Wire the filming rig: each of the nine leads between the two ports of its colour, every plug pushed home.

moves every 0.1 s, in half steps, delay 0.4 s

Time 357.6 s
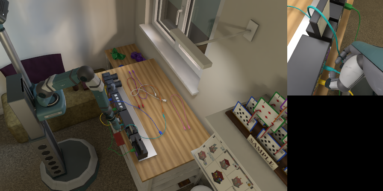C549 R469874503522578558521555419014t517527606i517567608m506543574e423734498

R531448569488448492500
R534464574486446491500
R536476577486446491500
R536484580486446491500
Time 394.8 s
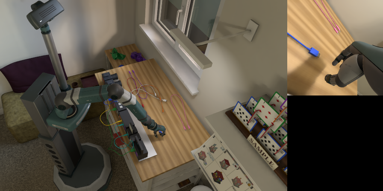C549 R547879482504598481596501527019t515523624i516570625m506543574e468754480

R503502519495490497500
R505504533492484497500
R508506549489476494500
R508510557486472491500
R506512558486470491500
R508518549488476492500
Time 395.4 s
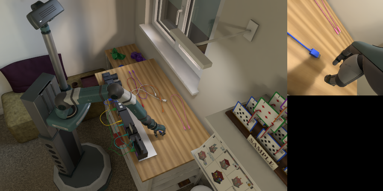C549 R548879483506598479595501530020t515522625i515571625m507543574e468754481

R505530533493484495500
R502536517497492497500
R501534507
R500528503
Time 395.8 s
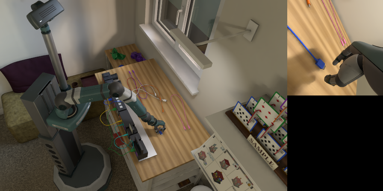C549 R550881494516595472588499548020t515522625i515571625m507543574e469757487

R498520501500500500500
R500510500
hold
hold
